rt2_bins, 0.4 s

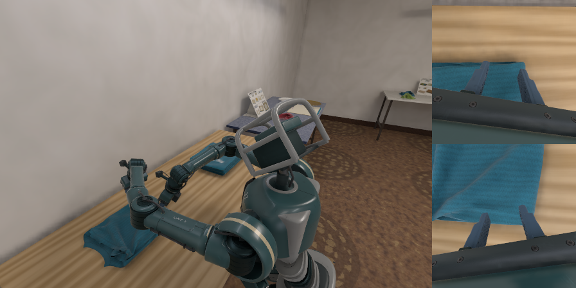R 496 117 867, 42 15 -89, 31 -95 -1, 50. L 709 122 869, 49 -10 -87, -19 -98 0, 50. Base. Camera -123 594 1530, 52 -74 -43, -82 -58 1

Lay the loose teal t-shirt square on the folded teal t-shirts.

0 133 98 113 128 127 119 130 130 94 113 128 128 139 131 128 128 128
